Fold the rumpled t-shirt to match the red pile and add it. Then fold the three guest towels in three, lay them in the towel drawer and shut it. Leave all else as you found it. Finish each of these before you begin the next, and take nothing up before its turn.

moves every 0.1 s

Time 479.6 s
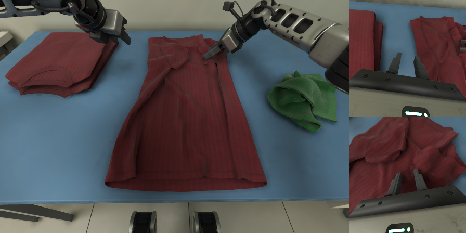C553 R530585391440574529544500590032e578538305 L457563374516574565597500475034e399512287 E500552

R501507500
R500504500
hold
hold
R500501500500500500493
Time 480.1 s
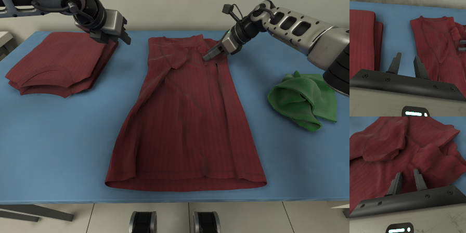C553 R530586391440574529544500590032e578539305 L457563374516574565597500475034e399512287 E500552

hold
hold
hold
R500501500500500500494
hold
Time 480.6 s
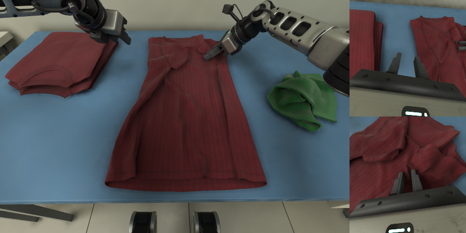C553 R530586391440574530544500590020e578539305 L457563374516574565597500475034e399512287 E500552

R500500500
R500500500499500500494
hold
R499500500500500500500
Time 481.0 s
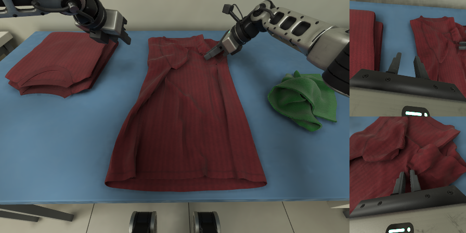C553 R530586391440574529544500590014e577539305 L457563374516574565597500475034e399512287 E500552

hold
R500500500500500500495
hold
hold
hold
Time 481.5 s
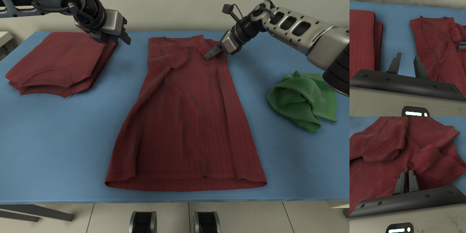C553 R530586391440574529544500590008e577539305 L457563374516574565597500475034e399512287 E500552

R500500500500500500497
hold
R501499500
hold
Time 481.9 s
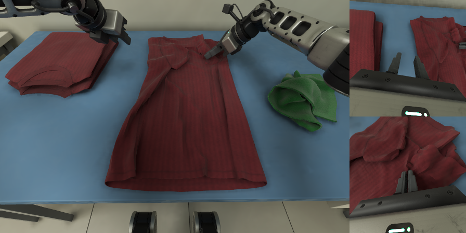C553 R530586391440574529544500590005e578539305 L457563374516574565597500475034e399512287 E500552

R500499500
R499499500500500500490
R500500500
hold
hold
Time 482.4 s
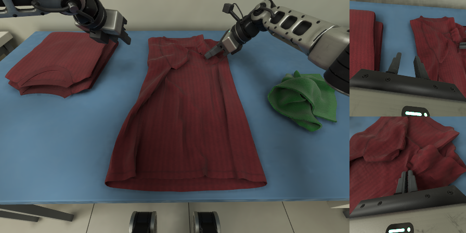C553 R530586391440574529544500590004e578539305 L457563374516574565597500475034e399512287 E500552

hold
R495494500500502500500
R490488500500504500500
R488486500500505500500
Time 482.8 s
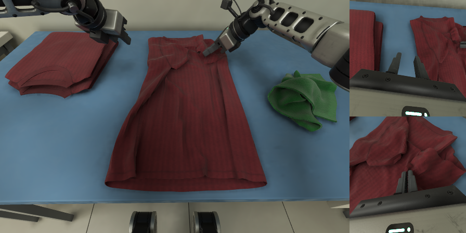C553 R527582391441574532547500588004e579537305 L457563374516574565597500475034e399512287 E500552

R489488500500504500500
R494492501
R498497500500501500500
hold
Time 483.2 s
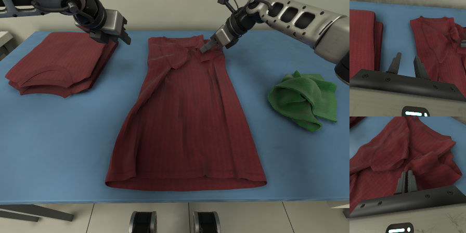C553 R524580391442574533550500587004e580535305 L457563374516574565597500475034e399512287 E500552

hold
hold
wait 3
L517504500500503500497
L534509500501506499493
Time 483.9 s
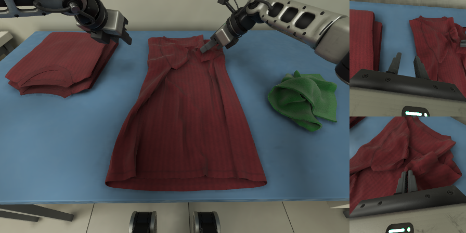C553 R525580391442574534550500587004e580535305 L460564374518574565596500474034e400513288 E500552

L540511500501508499500e519501514
L539510500501508500495
L539509500501508500500
L539510499501508499496
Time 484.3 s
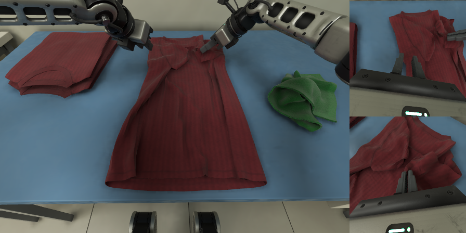C553 R525580391442574534550500587004e580535305 L478568375526573563593500462022e409514295 E500552

L539510500502507499500
L539510500502507499495
L539510500501508499500e523505510
L538510500501508499500
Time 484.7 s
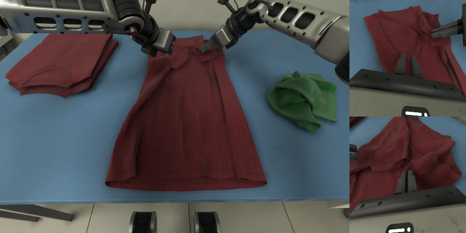C553 R525580391442574534550500587004e580535305 L495573375534571561588500452013e420517300 E500552

L534515502501506500500
L529519506501504500500
L528521508501503500500
L526521507500503500500
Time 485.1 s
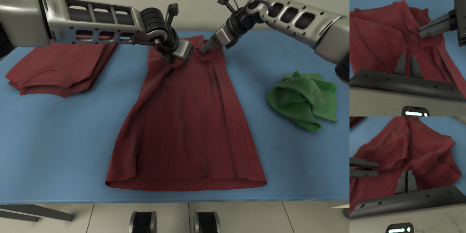C553 R525580391442574534550500587004e580535305 L508580377538571559584500446013e431523305 E500552

L516516504
L504510501
L499508500
L500508500
